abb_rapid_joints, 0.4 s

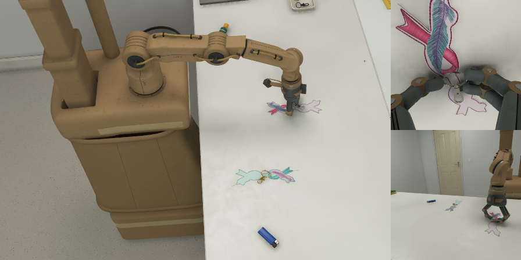R joints 7 80 31 -21 76 -98, 517 -59 2, 10 -1 -100, 35 94 2, 21, tips 0 -20 108, 10 15 109, -10 14 109. Torso joints 372. Camera 285 -999 1310, -5 56 -83, 100 -4 -9
MoveAbsJ [7.4,79.7,30.5,-21.3,75.7,-98.1], vmax, fine, tool0;
g_MoveTo 20.6;
Set_thumb [0.0,-20.4,107.8];
Set_index [9.7,15.2,109.0];
Set_middle [-9.7,14.1,108.7];
Set_torso [371.9];

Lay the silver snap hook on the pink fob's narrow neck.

g_MoveTo 26.4;
Set_thumb [0.0,-22.9,108.0];
Set_index [9.7,18.1,109.2];
Set_middle [-9.7,16.7,108.8];
